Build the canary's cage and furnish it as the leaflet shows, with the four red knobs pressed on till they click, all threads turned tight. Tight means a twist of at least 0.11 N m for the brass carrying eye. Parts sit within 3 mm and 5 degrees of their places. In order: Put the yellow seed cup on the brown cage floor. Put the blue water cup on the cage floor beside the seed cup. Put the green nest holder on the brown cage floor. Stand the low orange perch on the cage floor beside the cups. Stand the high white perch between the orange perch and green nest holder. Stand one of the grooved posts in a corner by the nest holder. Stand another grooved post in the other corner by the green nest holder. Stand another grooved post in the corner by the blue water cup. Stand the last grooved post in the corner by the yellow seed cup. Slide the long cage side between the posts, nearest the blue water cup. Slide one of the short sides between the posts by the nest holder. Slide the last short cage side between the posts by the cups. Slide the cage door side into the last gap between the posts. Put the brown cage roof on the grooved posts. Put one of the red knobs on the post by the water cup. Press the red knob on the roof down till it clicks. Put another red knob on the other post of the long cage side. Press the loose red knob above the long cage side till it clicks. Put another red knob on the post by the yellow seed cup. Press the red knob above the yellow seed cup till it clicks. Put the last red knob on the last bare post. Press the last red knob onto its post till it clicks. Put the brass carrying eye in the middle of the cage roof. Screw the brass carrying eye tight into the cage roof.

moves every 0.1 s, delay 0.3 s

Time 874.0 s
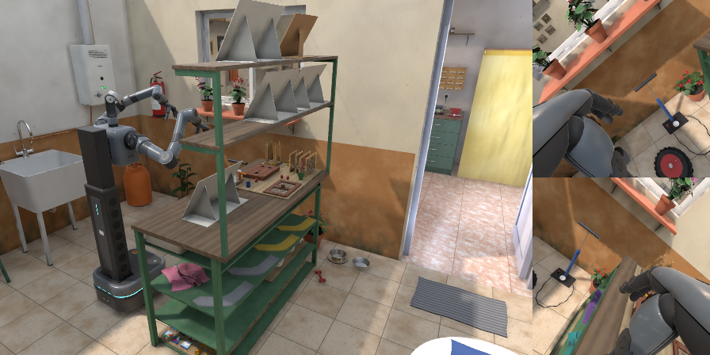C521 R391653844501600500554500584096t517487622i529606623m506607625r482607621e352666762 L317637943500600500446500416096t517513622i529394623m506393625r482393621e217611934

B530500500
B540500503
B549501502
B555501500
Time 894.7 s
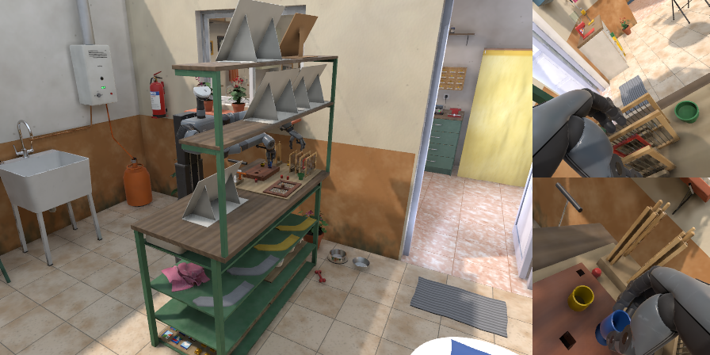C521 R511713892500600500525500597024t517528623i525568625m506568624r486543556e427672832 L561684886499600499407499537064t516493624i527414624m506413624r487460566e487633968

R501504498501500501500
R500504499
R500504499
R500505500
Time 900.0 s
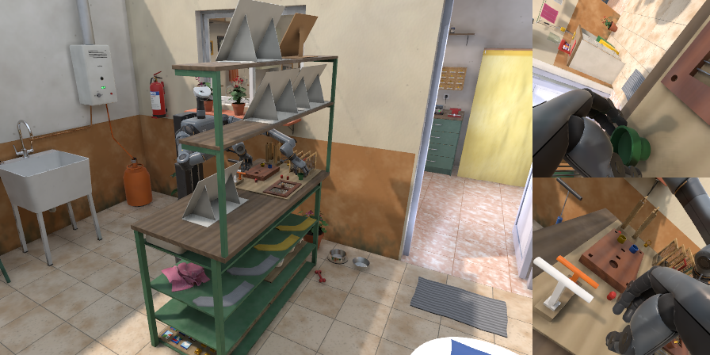C521 R466697809500600500549500587023t517527623i525566624m506566624r487540567e373676784 L567724851516594531413499549052t517487624i527419625m506419624r487460566e489652917

L500498500t501493500i500502500m500501500r500500499
L498493498t501487499i500505500m500504499r500500497
L494486496t501483497i499507499m500506498
L485483497t500485498i499508499r500500497
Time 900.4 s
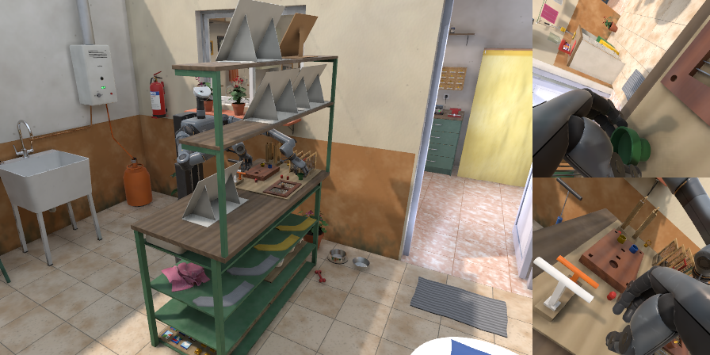C521 R466697809500600500549500587023t517527623i525566624m506566624r487540567e373676784 L567723851516594531413499549049t517486624i526421625m506422625r487460566e489652918

L475483500500499499500t501484497i499510498m500509498r500500497
L464483503500497500500i499510499
L457483505500495501500r500500497
L452486507500494501500m500508499r500500497
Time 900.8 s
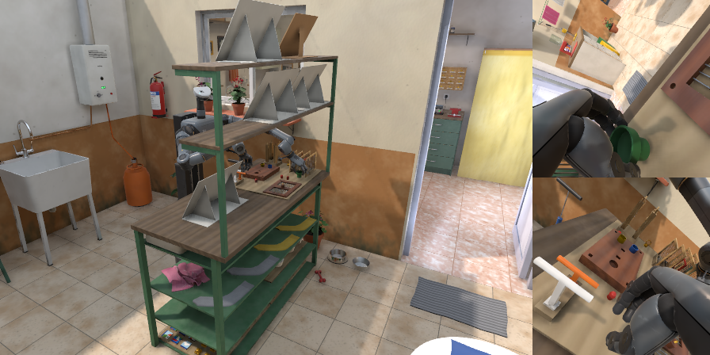C521 R466697809500600500549500587023t517527623i525566624m506566624r487540567e373676784 L560717850517594530413500548046t516484623i526421625m506422624r487460562e490646923

L450489508501494500500
L450492508501494500500r500499498
L449495509501494501500
L449497510501495501500
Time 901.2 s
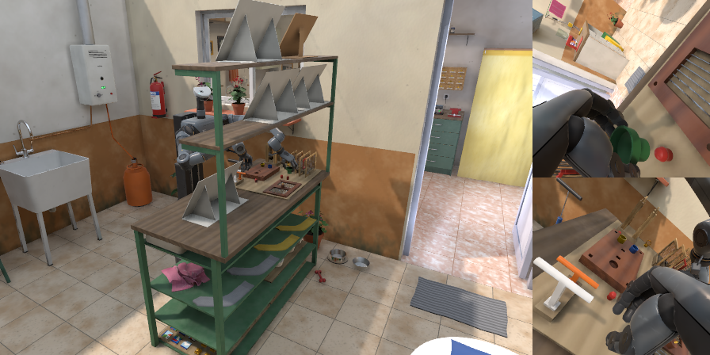C521 R466697809500600500549500587023t517527623i525566624m506566624r487540567e373676784 L540711853515594531409501542046t516485623i526422625m506423624r487460559e492638931

L450499510501495501500r500499499
L449501510501494501500
L450502509501494501500
L451503509501494501500
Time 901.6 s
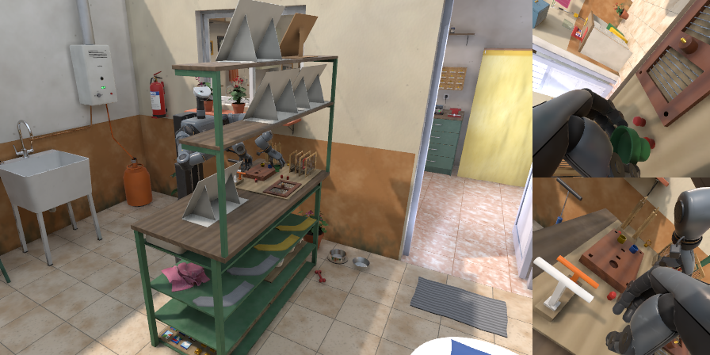C521 R466697809500600500549500587023t517527623i525566624m506566624r487540567e373676784 L518709857512594532406501534046t516485623i526422625m506423625r487458558e492634935

L453504508500495501500
L459504507500496501500
L467504506
L477504504
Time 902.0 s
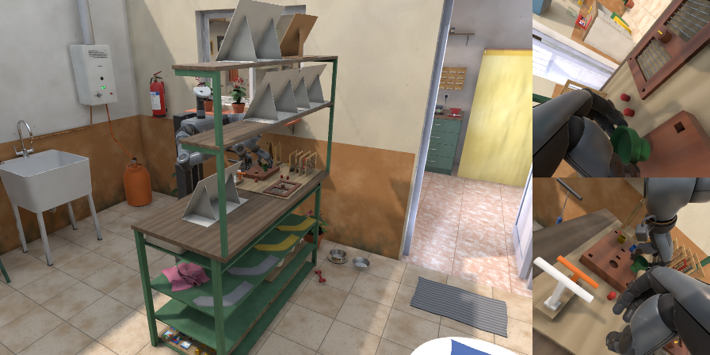C521 R466697809500600500549500587023t517527623i525566624m506566624r487540567e373676784 L497711861509594533404500527046t516485623i526422625m506423625r487458557e492633933

L485504503
L493502502
L498501501
hold
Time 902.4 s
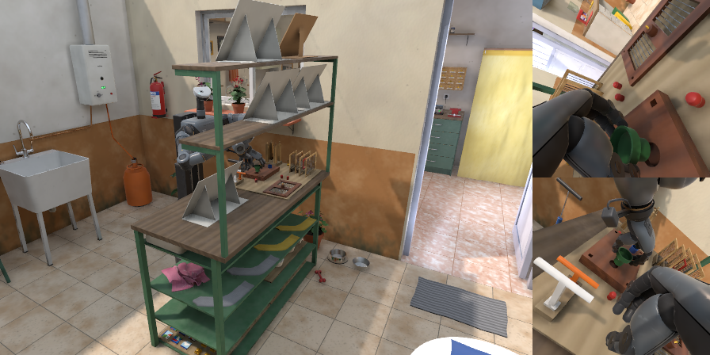C521 R466697809500600500549500587023t517527623i525566624m506566624r487540567e373676784 L486712863508594533403500525046t516485623i526422625m506423625r487458557e491634930

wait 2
L500502500
L500504499500500499500
L500505500
L500505500
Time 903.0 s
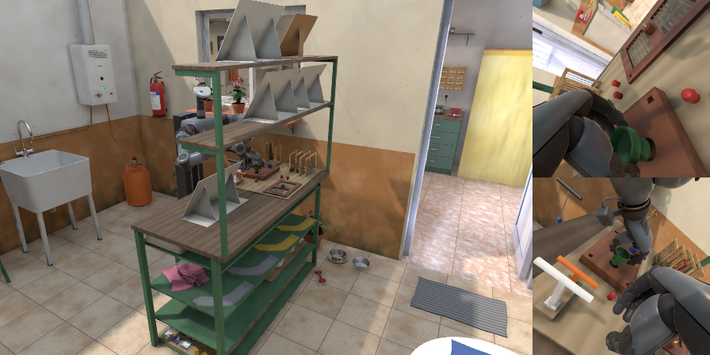C521 R466697809500600500549500587023t517527623i525566624m506566624r487540567e373676784 L485713864508594533403500525046t516485623i526422625m506423625r487458557e491635930

L500506500
L500506500
L500505500
L500505500
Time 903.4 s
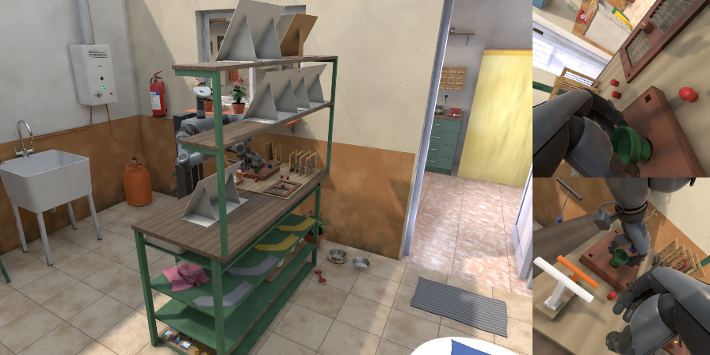C521 R466697809500600500549500587023t517527623i525566624m506566624r487540567e373676784 L485715864509594533403500525046t516485623i526422625m506423625r487458557e491636929

L500505500
L500505500
hold
hold
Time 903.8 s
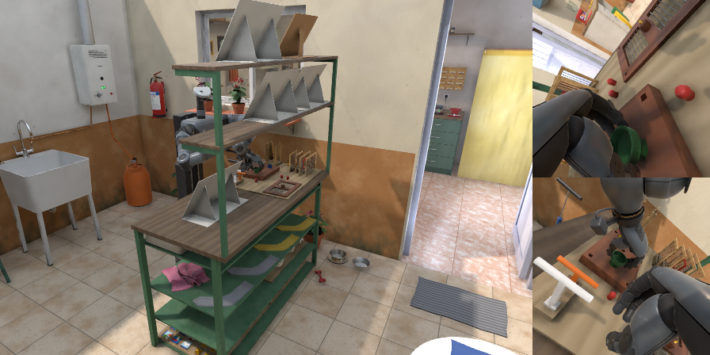C521 R466697809500600500549500587023t517527623i525566624m506566624r487540567e373676784 L485717864509594533403500525046t516485623i526422625m506423625r487458557e491637928

Lt502488499i499507499m500506499
L500500500t501496500i500502500m500502500
Lt500501500i500499500m500499500
Lt500501500
Lt500502500i500498500m500498500
L500498500t500502500i500498500m500498500
L500491500t500505500i501494500m500494500r500501501
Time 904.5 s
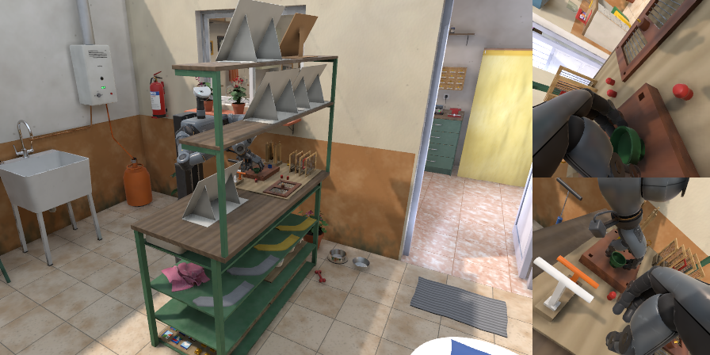C521 R466697809500600500549500587023t517527623i525566624m506566624r487540567e373676784 L485718863509594533403500525050t516487623i526421625m506421625r487458557e491637928

L500483501t500506500i501493500m500493500r500501505
L501474502499497500500m500494500
L502468504498494500500i500498500r500501506
L505468509497490501500t501501500r500501505
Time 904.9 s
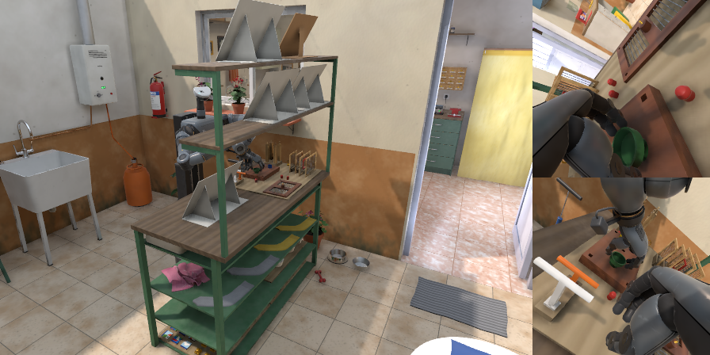C521 R466697809500600500549500587023t517527623i525566624m506566624r487540567e373676784 L486714864509594533403500525059t516491624i527415625m506416625r487459559e491635929

R500500502 L508470513497486501500t501496500i500502500m500503500r500501505
R499498509 L511472517496484500500t501490500i499508500m500509500r500500503
R498497519 L513473520496483500500t500488500i499511500m500512500e496479520
R495497531 L515475524496483500500t500489500i499512500m500512500e495479523
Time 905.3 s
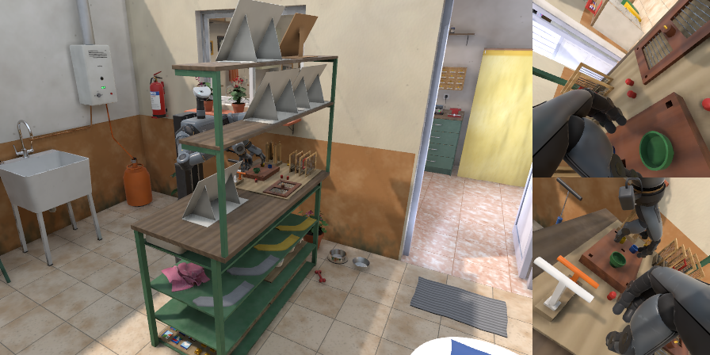C521 R466697809500600500549500587023t517527623i525566624m506566624r487540567e373676784 L487701867504595530401501510063t517493624i527414625m506414625r487460566e491629935

R491499540 L516477526496483500500t500499500i500501500m500501500e494483525
R488505542 L516481528496483500500t500494499i500503499m500503499r500500498e492483526
R485512539 L517484529496482499500t500499500i500504500m500503500r500500499e492488526
R483516532501501500500 L518485529496482498500t500497500
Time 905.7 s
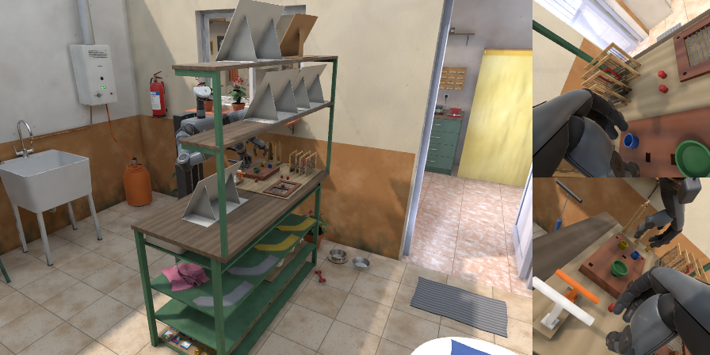C521 R464696821500600499549501587023t517527623i525566624m506566624r487540567e373677784 L494690877497597523401501484039t517481624i526425625m506426625r487460567e489621946

R484518524 L518487529496483498500i500501500m500501500r500500501
R488516516 L517489530496483498500t500491499i500503499m500504499r500500499
R492512509 L517490532496483498500t499500500i500501500m500501500r500500501
R496506504 L518491532497483498500t500496499i500504499m500503499r500500499
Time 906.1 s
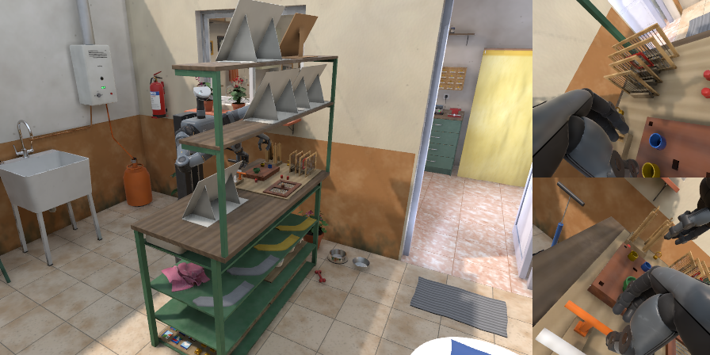C521 R458702836500600500550500587023t517527623i525566624m506566624r487540567e369682786 L502683889494599515409500458034t517479623i526428625m506429625r487460566e486618958

L518493532497483498500t500503500i500499500m500498500r500500501
L518494531497483497500
L517495531497483497500t500502501i500498501m500498501
L517496531498483497500
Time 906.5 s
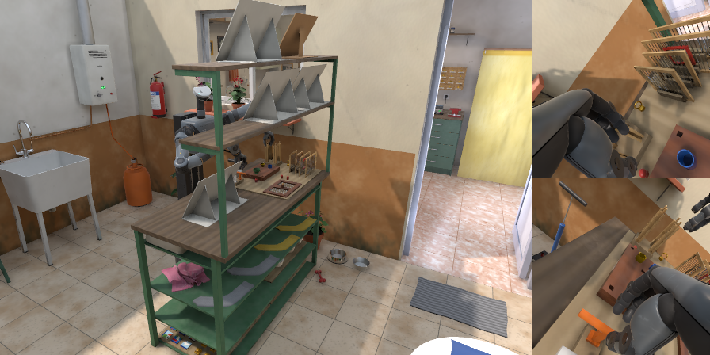C521 R455706838500600500550500587023t517527623i525566624m506566624r487540567e366683786 L510679903494600507423500436028t517475623i526431624m506431624r487460566e482618970

R500500500 L516497530498484496500
L515498527498486496500
L513499523499489498500
L510501518500494499500
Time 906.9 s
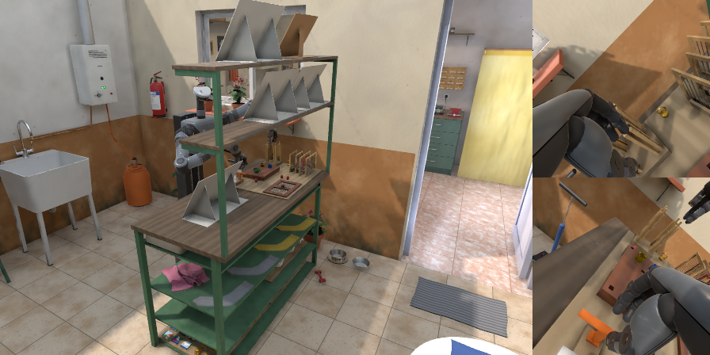C521 R456706838500600500550500587023t517527623i525566624m506566624r487540567e366683786 L518677918498600501445500417032t517477624i526429625m506429625r487460567e477619979

L507502512500498499500
L503501506
hold
hold
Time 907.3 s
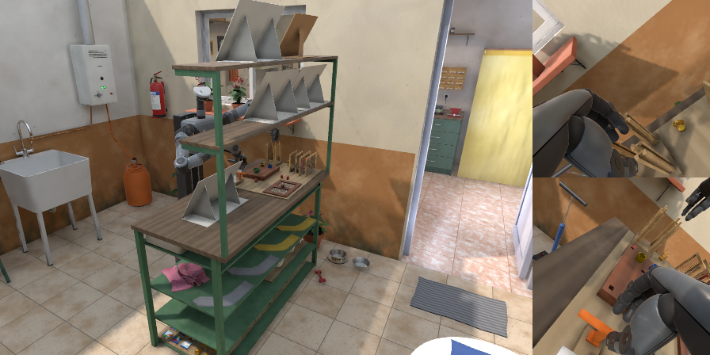C521 R456706838500600500550500587023t517527623i525566624m506566624r487540567e367683786 L522678925500600500452500412032t517477624i526429625m506429625r487460567e475620983

hold
R499505499
R499511499499500499500
R499514500
R500515500t500503500i500498500m500498500
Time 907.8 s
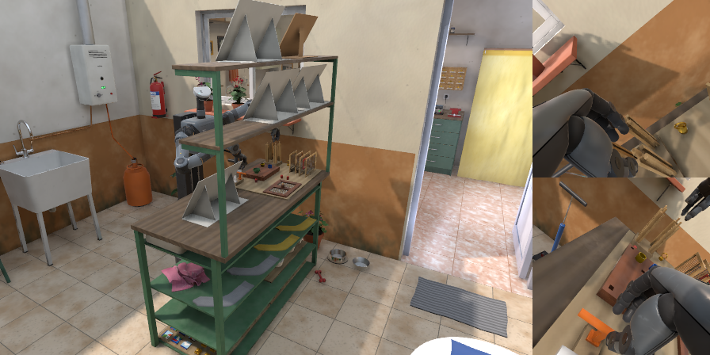C521 R455707838500600500550500587023t517527623i525566624m506566624r487540567e366684787 L522678925500600500451500413032t517477624i526429625m506429625r487460567e475620983

R500513500t500505500i500496500m500496500
R500509500m500496500
R500505500t500504500i500496500m500496500
Rt500504500i500496500m500496500
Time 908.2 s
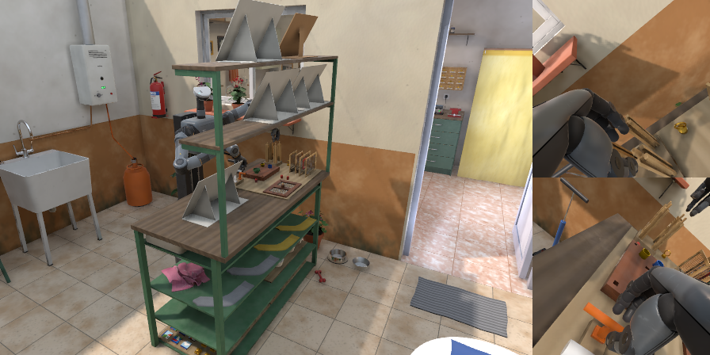C521 R455712838501600499550501587021t517528623i525565624m506565624r487540567e364685787 L522678925500600500451500413032t517477624i526429625m506429625r487460567e475620983

Rt500504500i500496500m500496500
Rt500504500i500496500m500495500
Rt500499500i500499500m500498500
R500499500t501507498i500497499m500498499r500500499
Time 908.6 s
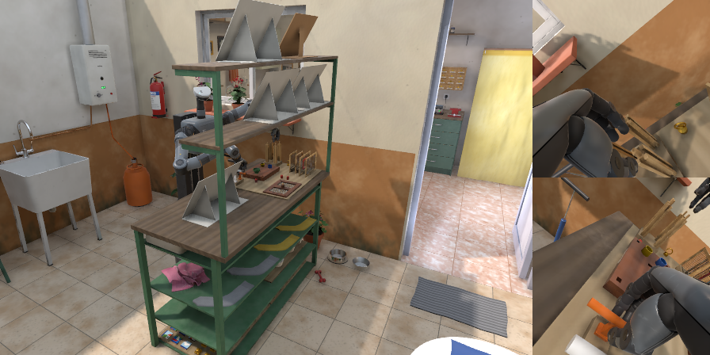C521 R455714838501600499550500587010t517534624i525560625m506560624r487540567e364686788 L522678925500600500451500413032t517477624i526429625m506429625r487460567e475620983

R500492500t502515495i500494498m500495497r500500497
R500483500t502520493i499492497m500492496
R501478503i499491497r500500497
R504477507t502518493i499490496m500491496r500500497
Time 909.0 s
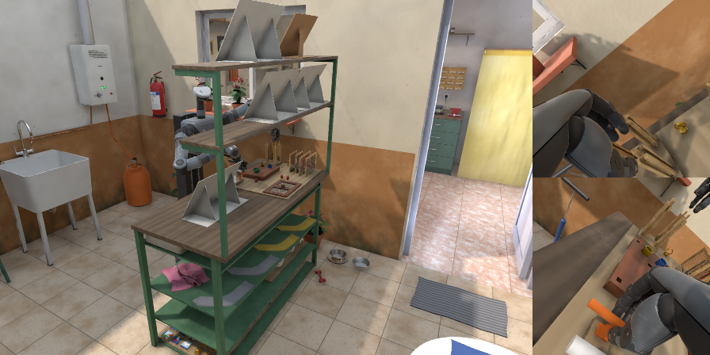C521 R455714838501600499550501587008t517534624i525559625m506558625r487540566e364685787 L522678925500600500451500413032t517477624i526429625m506429625r487460567e475620983

R510478516r500500497
R517479526r500500497
R524482535r500500497
R528483540
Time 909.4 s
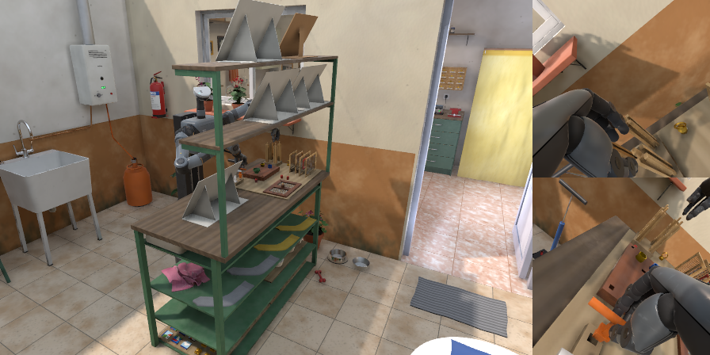C521 R458703842501600499550500587006t517536623i525559624m506558624r487541562e370683787 L522678925500600500451500413032t517477624i526429625m506429625r487460567e475620983

R531487542r500501497
R532492541
R534498540
R536503538501499499500r500501499
